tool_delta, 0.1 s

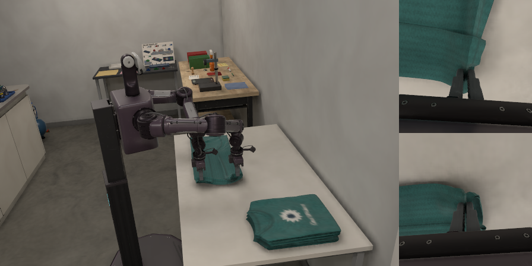R 135 995 1614, -1 100 0, 10 0 -100, 3. L -65 995 1597, 0 100 0, 10 0 -99, 7. Base. Camera 1048, -3 41 91, 100 7 0

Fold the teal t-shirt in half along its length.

R500496491500500500497 L500496491500500500498 B500500500
